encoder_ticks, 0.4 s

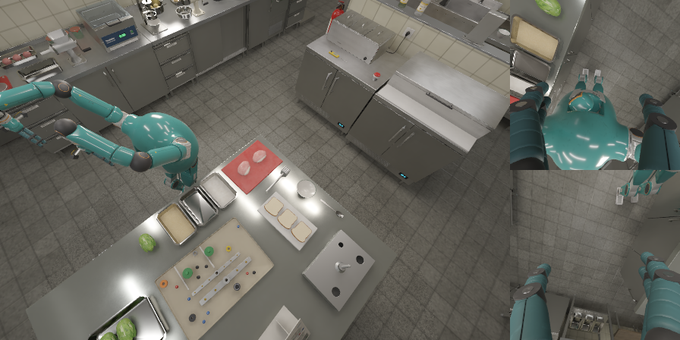R joints -3 147 14 63 -36 106 85, 384 -457 444, 0 0 -100, 0 100 0, 126, tips 0 -75 146, 12 74 147, -12 74 147. L joints 141 38 -63 75 -50 116 0, 317 -14 486, 0 0 -100, 9 -100 0, 126, tips 0 75 145, 12 -74 147, -12 -74 147. Torso joints 471. Base. Camera 486 885 1444, -43 -16 -89, -44 90 5
2012,3719,2206,2763,1633,3251,3014,126,0,-75,146,12,74,147,-12,74,147,3651,2476,1331,2904,1477,3369,2043,126,0,75,145,12,-74,147,-12,-74,147,471,0,0,2048

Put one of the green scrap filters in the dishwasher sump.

2018,3718,2205,2763,1632,3253,3015,126,0,-75,146,12,74,147,-12,74,147,3736,2616,1119,2931,1552,3325,2057,126,0,75,145,12,-74,147,-12,-74,147,470,0,0,2048
